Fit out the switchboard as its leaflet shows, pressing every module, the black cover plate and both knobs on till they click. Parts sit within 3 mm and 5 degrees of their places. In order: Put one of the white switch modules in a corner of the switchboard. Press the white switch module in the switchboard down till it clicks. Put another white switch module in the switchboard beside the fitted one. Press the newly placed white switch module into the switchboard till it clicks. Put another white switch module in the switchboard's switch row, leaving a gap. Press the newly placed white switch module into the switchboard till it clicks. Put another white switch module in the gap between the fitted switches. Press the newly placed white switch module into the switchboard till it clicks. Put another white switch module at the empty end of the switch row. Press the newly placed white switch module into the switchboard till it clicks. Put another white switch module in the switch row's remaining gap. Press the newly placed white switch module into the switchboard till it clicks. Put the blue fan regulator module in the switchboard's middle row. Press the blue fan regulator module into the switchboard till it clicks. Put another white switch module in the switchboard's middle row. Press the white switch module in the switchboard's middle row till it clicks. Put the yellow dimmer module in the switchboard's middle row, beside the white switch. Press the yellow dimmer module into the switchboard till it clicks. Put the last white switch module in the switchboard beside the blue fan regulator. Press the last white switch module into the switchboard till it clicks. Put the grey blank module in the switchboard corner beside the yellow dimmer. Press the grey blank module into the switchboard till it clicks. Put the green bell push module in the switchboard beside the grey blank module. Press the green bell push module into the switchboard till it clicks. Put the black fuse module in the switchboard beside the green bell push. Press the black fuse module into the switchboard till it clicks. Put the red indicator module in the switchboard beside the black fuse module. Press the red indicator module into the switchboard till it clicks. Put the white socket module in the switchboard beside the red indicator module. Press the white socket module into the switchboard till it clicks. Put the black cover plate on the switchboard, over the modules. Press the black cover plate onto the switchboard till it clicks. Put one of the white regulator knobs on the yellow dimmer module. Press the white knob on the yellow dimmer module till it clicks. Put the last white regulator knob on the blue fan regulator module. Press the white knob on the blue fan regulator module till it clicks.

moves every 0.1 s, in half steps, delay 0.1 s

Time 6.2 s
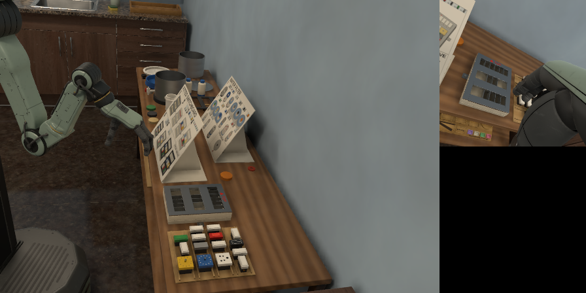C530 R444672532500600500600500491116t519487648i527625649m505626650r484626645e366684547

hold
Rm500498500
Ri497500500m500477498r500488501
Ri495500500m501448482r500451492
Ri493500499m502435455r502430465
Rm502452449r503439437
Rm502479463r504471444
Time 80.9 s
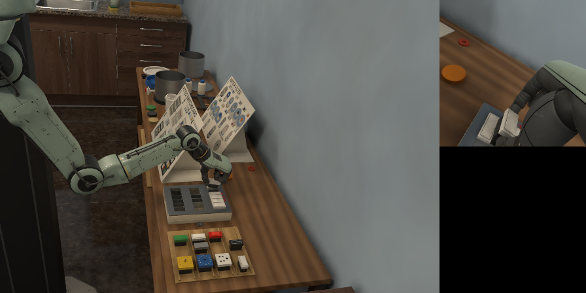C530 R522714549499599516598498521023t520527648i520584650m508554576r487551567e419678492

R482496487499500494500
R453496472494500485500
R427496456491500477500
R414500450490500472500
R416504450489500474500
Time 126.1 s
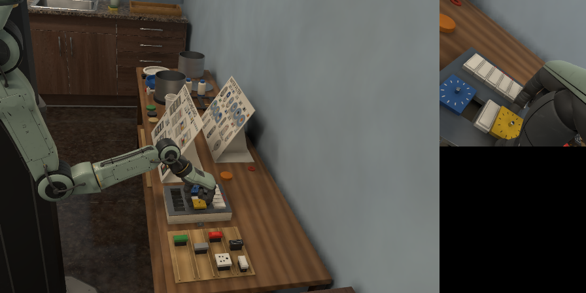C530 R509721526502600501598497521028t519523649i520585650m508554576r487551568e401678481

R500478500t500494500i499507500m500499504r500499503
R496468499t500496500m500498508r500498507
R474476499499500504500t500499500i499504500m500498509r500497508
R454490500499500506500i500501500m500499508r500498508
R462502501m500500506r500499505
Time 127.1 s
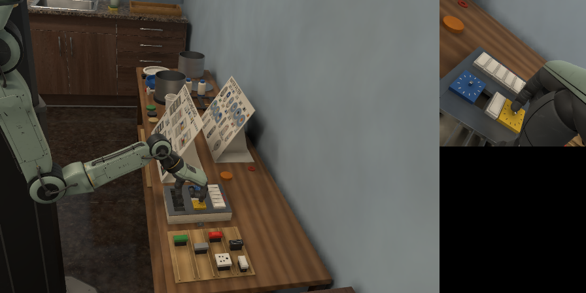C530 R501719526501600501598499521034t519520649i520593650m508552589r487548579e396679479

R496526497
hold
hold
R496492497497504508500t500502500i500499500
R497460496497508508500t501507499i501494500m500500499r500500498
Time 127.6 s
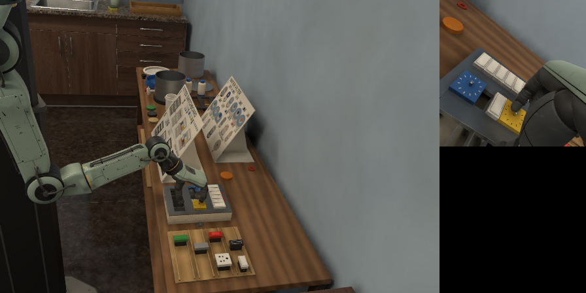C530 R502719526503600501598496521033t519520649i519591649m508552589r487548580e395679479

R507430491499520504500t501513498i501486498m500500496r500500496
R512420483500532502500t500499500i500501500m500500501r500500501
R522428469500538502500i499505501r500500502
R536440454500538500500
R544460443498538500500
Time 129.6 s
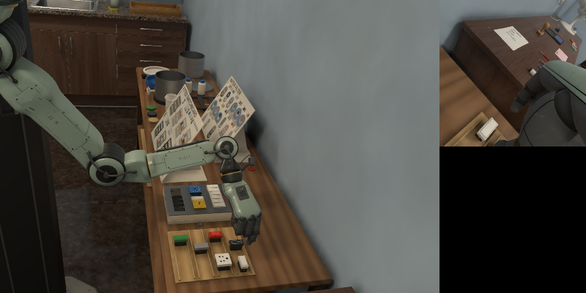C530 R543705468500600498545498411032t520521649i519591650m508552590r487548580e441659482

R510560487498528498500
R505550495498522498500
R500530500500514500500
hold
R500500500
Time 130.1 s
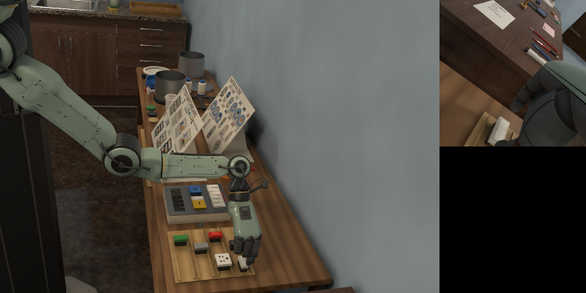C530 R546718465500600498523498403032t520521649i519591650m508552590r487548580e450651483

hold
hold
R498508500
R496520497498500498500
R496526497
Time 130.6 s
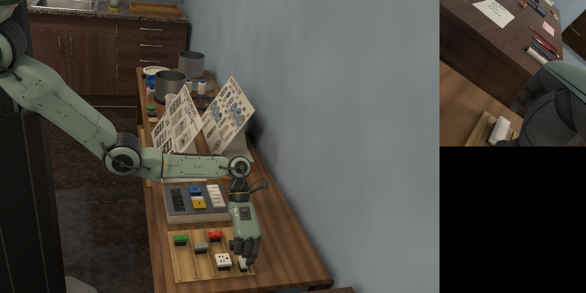C530 R546720465500600498522498402032t520521649i519591650m508552590r487548580e450651483

R498526500
R500522500
R500516500
R500510500
hold
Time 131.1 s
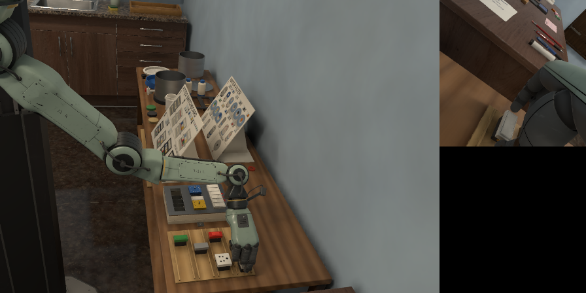C530 R545726464501600497522497402032t520521649i519591650m508552590r487548580e451650483

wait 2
Rt500502500i500499500
Rt500505500i500495500
Rt500506500i500494500
Ri500494500
Rt500499500i500497500
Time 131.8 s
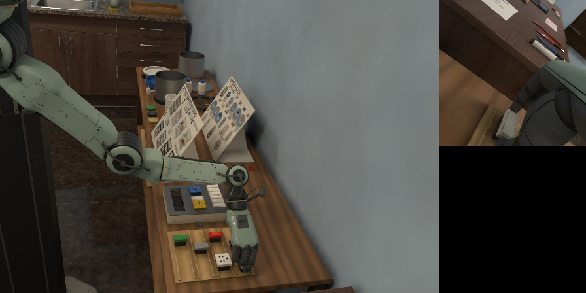C530 R545727465501600497522497402026t520525649i519588650m508552590r487548580e451650483

Rt500506499i501491498m500500498r500500499
Rt501514497i502485496m500499496r500500496
Rt502520496i503481495
Rm500500496r500500496
R500480500t501520496m500500496r500500497
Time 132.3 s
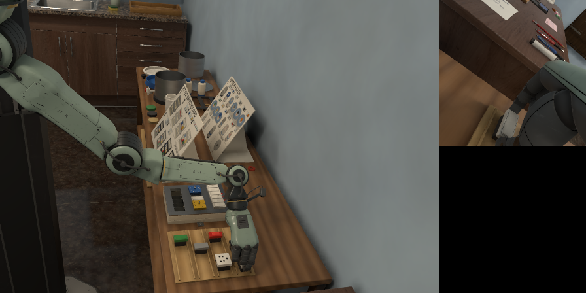C530 R545727465501600497522497402023t520526648i520584650m508551586r487548576e451650483

R500450500m500500496r500500497
R497432504500494500500m500500496r500500497
R495430507500482500500m500500496r500501497
R492434515500472502500
R484438530500466502500t502520496m500500497r500501497
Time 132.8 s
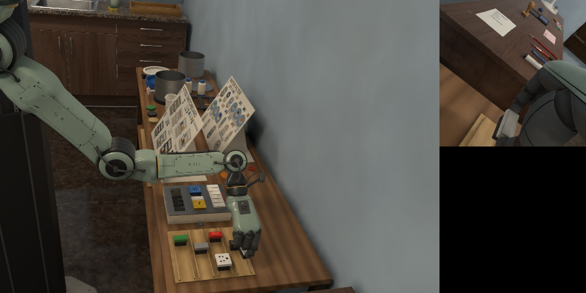C530 R545712466502600497531497405023t519526649i520584650m508552580r487549571e446655482

R474446545500464502500
R468460558500464500500m500501498r500501498
R465474566500464500500
R462488572500464502500m500502499r500502499
R462496572500464502500
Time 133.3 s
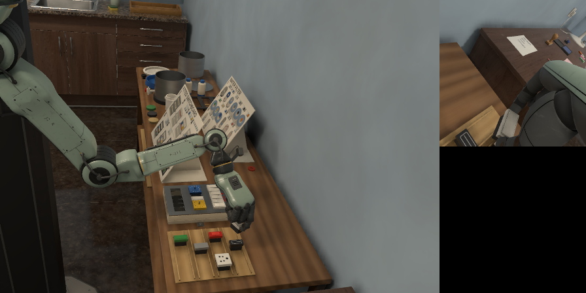C530 R537700481502600498561497421024t519526649i520584650m508553577r487550569e433664484

R462498572500464500500
R462500572502464500500
R460500571502464502500
R460500571502464502500
R462500572500464500500
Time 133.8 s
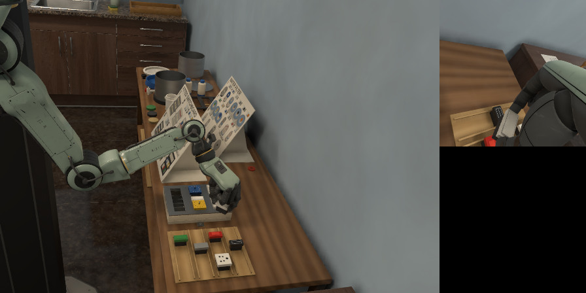C530 R526700501502600498585497447024t519526649i520584650m508554576r487552568e421670486

R464502572500464500500
R462500572502464500500
R462500572502464500500
R462504572502464502500
R462508570502464502500
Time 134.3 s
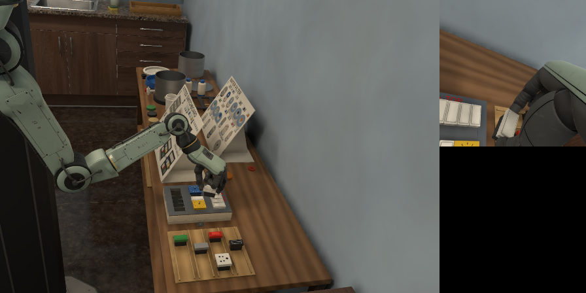C530 R516700521503600499598497479024t519526649i520584650m508554576r487552568e412674487

R465516568502464500500
R467528564502464500500t503520495i502483496m500500499r500500499
R473542553502466500500
R479550538500470500500
R489548521500478500500
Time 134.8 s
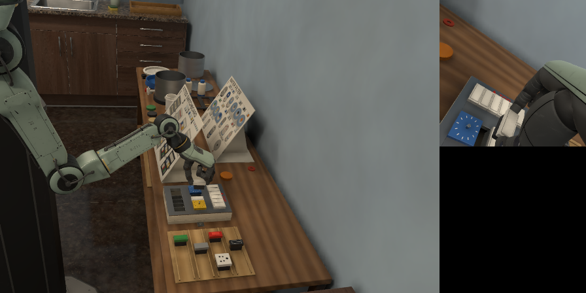C530 R507708538503600500599497513024t520527648i520585650m508554576r487552567e405676487

R497536506502486500500
R500518498
R500504498502498500500
hold
hold
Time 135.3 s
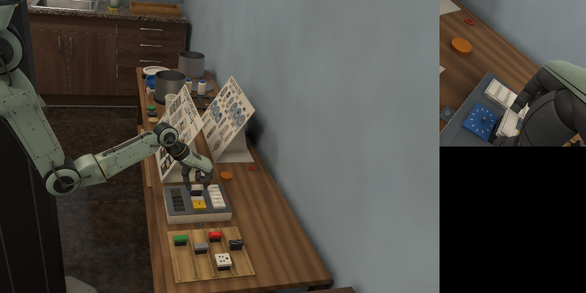C530 R506714540503600501597497522024t521527648i520585650m508554576r487552567e403676486

R500508498500498500500
R500516498500496500500
R498520498
R498524500
R500526500
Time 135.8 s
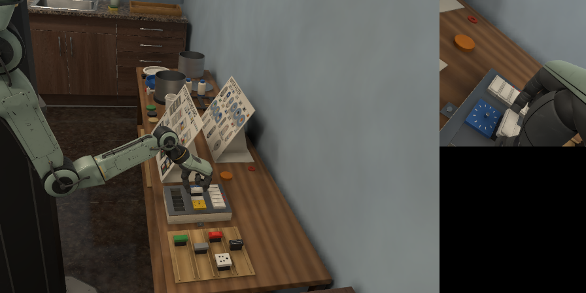C530 R506717539503600501597497524024t521527648i520585650m508554576r487552567e403677485

R500524500
R500516500t501518496i503482496
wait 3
R500502500t500509498i501491498
R500500500t500499500i500499500
R500498500i500501500
R500496500
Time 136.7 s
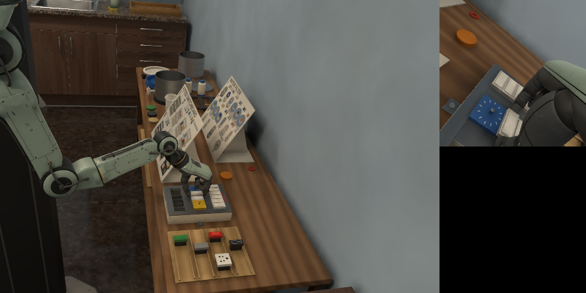C530 R506721539503600501597497524025t520526648i520585650m508554576r487552567e402677485

Rt500499500i500501500
R500492500
R500476500t500495500i500505500m500500501r500500501
R494464497i500505500m500499506r500498506
R471472490499500504500t499497500m500498509r500497508
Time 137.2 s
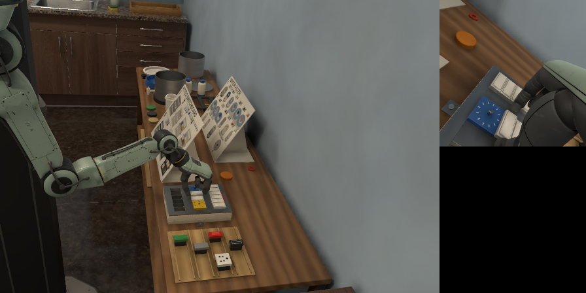C530 R506718539503600501597497524029t520523648i520588650m508554576r487552567e402677485

R448490483497500506500m500498509r500497508
R455504486m499500507r500499506
R477510493500500502500m499501505r500500505
R492518497
R500524500m500500502
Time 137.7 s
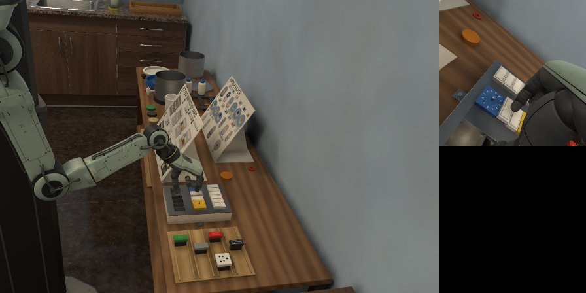C530 R497716536501600500597499524033t520520648i520592650m508552587r487548578e396678482

R500524500
R496528499
hold
R498520500
hold
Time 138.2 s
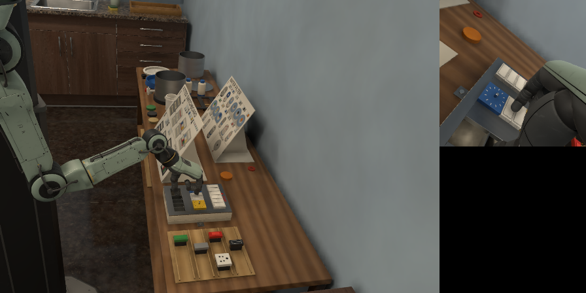C530 R497719536502600501597498523033t520520648i519592649m508552589r487548580e395679481

hold
R496494497
R499474494t500501500i500500501
R509466479
R512474457i500499500
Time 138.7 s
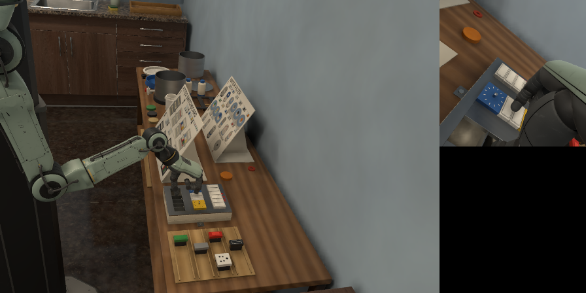C530 R497716536501600500597499523033t520520648i520592650m508552589r487549580e396679481

R518484430500500500500
R524490408
R530496399
R530498399
R528500399500500498500
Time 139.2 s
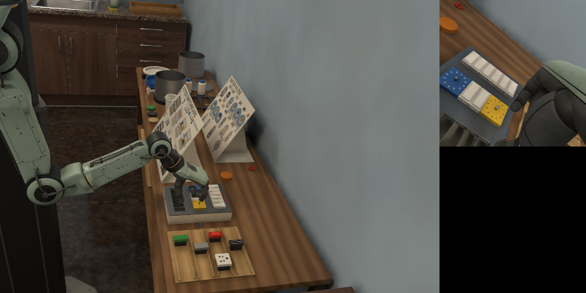C530 R502712516501600501597499524032t520521648i520591650m508552589r487549580e395679477

R527500401
R527504401
R527510403498502498500
R523522416
R519528434
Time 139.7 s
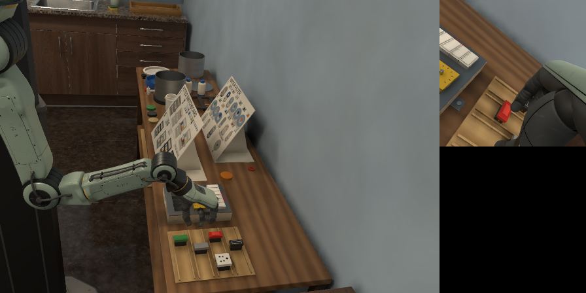C530 R510713488502600501597498524032t520521648i520591650m508552589r487549580e398679472

R511526461
R504520484
R500512498
hold
hold
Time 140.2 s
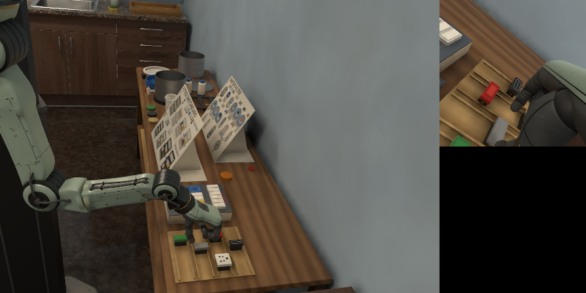C530 R513719478502600501597498523032t520521648i520591650m508552589r487549580e399678470

hold
R498512500
R496524499
R496528499
R498524500
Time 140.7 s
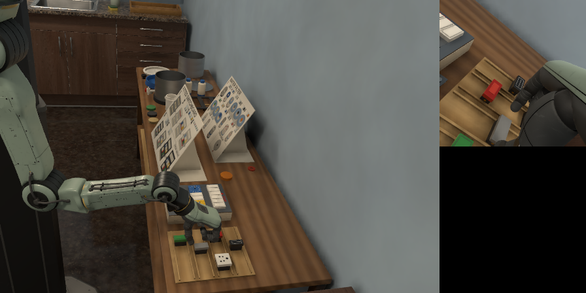C530 R513722478502600501597498523032t520521648i520591650m508552589r487549580e398679471

R500520500
R500514500
R500508502
hold
hold
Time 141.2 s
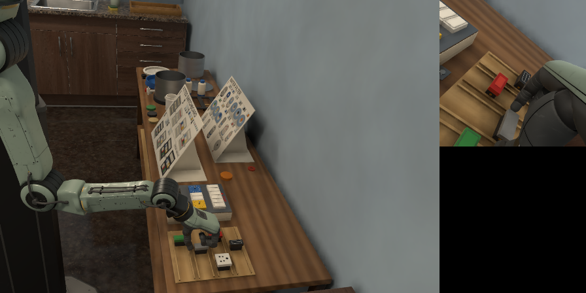C530 R512727478502600501597498523032t520521648i520591650m508552589r487549580e397679471

hold
Rt500503500i500496500
Rt500504500i500495500
Rt500504500i500495500
Rt500504500i500495500
Ri500495500
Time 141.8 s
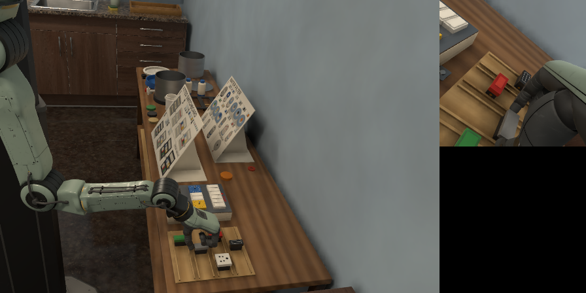C530 R513727479502600501597498523026t520524649i520587650m508552589r487549580e397679471

Rt499500500i500498500
Rt500507499i501492498m500500499r500500499
Rt501514497i502486496m500500496r500500496
Rt502519496i503482496
Rt502519496i502483496m500500496r500500496
R500484500t502519496m500500496r500500497
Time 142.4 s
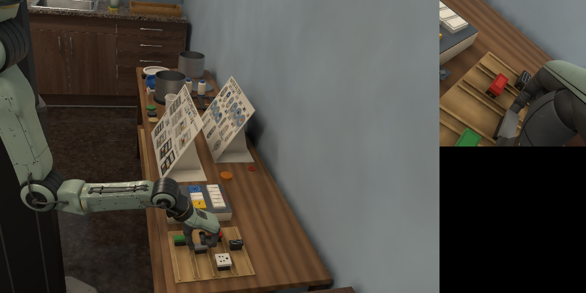C530 R513727479502600501597498523024t520526648i520584649m508552586r487549576e397679471

R500456498i502482496m500500496r500500497
R497440504m500500496r500500497
R494438511m500500496r500501497
R486446526
R476458545m500500497r500501497
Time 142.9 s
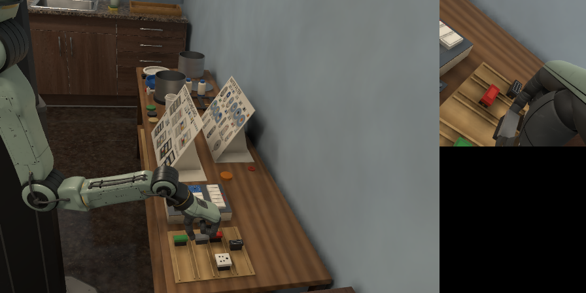C530 R512715480503600501597497523024t520526648i520584650m508552580r487549572e398679471

R467470564500500500500
R461480578m500501498r500501498
R459490583
R459498583m500502499r500502499
R459504581502502500500
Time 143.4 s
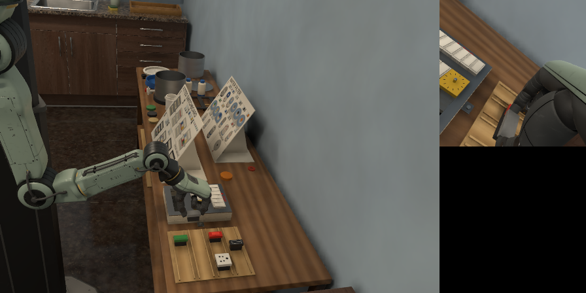C530 R503708498503600500597497523024t520526648i520584650m508553577r487550568e392679474

R457510581
R464516572
R473522553
R484524530
R494520511
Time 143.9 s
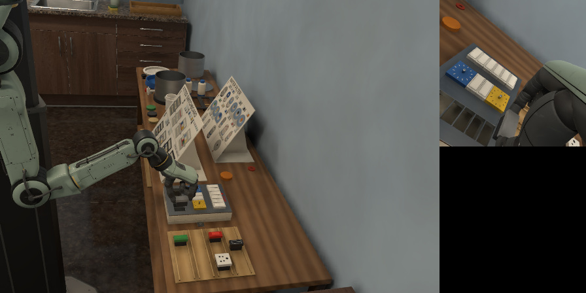C530 R493711518503600500598497522025t520526648i520584650m508554576r487552568e386680475

R500512502
R500504500
hold
hold
hold
R500506500500502500500
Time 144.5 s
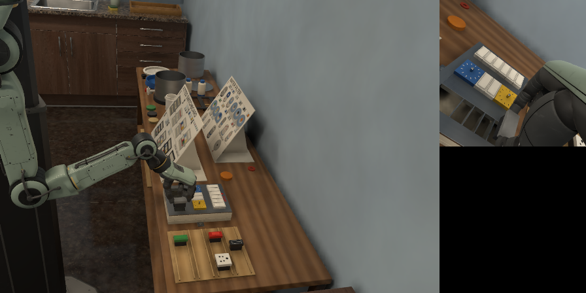C530 R492714519503600501598497522025t520526648i520584650m508554576r487552568e385680474

R502514502
R500522502
R500526500
R500526500
R500524500
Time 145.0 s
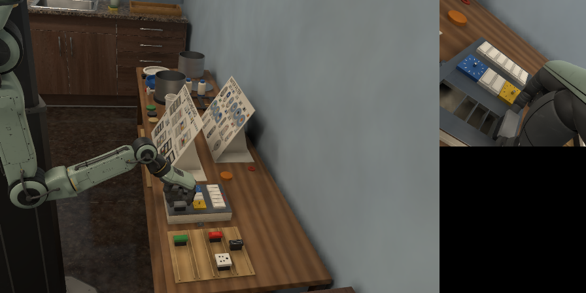C530 R492719519503600501598497521025t520526648i520584650m508554576r487552568e385680474

R498516500
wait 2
R500502500t501514497i501487497
R500500500t500505499i500495499
R500498500t500499500i500501500
R500496498
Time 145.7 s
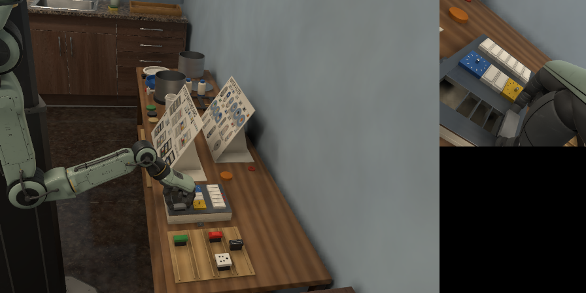C530 R492721520503600501598497521026t520525648i520585650m508554576r487552568e384680474

Rt500499500
R500492500i500501500
R500478500t500497500i500503500
R496468499t500495500i500506500m500499504r500499503
R471476490499500504500t500496500m500500507r500499506
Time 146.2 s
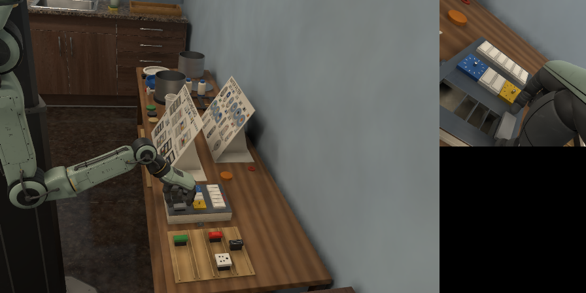C530 R492718519503600501598497521030t520523648i520588650m508554576r487552568e384680474

R446490481497500506500t500498500m500500507r500499506
R456502484m500500507r500499506
R477510491500500502500m500499506r500498505
R492518497m500499505r500498505
R500524500m500499503
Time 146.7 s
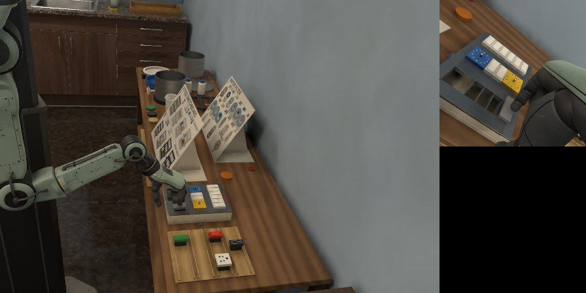C530 R483717516500600500598500521034t520519648i520592650m508553587r487549577e378680471

R500524500
R496528497r500500501
R496526497
Ri500500501
Ri500501501
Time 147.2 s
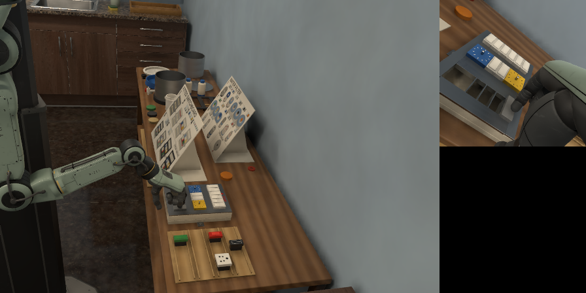C530 R483719516502600501598497521034t520519648i520591649m508552589r487548580e376680470

hold
R496514499t500502500i500501500
R498494500
R501472496
R506464487
